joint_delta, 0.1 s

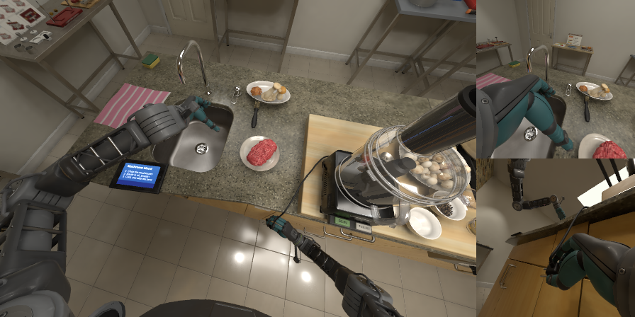R joints 11 27 -79 35 19 87 25, 281 -146 712, 28 87 -41, 37 29 88, 24, tips 17 27 124, 22 66 125, 4 65 125, -13 60 122. L joints 49 54 -49 125 35 -74 103, 563 162 1161, 31 -53 -79, -86 -51 0, 96, tips 15 12 123, 21 -104 125, 4 -106 126, -13 -107 122. Torso joints 457. Base. Camera 219 10 1599, 41 7 -91, 17 -99 0

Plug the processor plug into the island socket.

R528501410496579515481485t502532488i499482494m501489496r500496499 L501500501500501499499500t500500500i500498500m500500500r500500500 T499 B500500500
